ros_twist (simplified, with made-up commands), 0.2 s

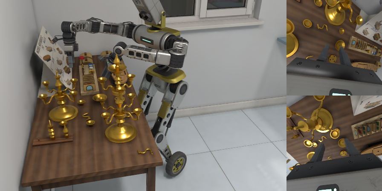R 587 -128 1066, 4 1 -100, -64 -77 -3, 64. L 506 68 1018, 24 -45 -86, -45 -84 32, 33. Base. Camera 1362 1297 1743, -59 -63 -50, -73 69 -1

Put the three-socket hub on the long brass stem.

right_twist: {linear: {x: 0.000, y: 0.000, z: 0.000}, angular: {x: 0.00, y: 0.00, z: 0.00}}
right_gripper: {position: 0.064}
left_twist: {linear: {x: 0.079, y: -0.089, z: -0.197}, angular: {x: 0.40, y: -0.19, z: 0.50}}
left_gripper: {position: 0.033}
cmd_vel: {linear: {x: 0.000, y: 0.000}, angular: {z: 0.00}}
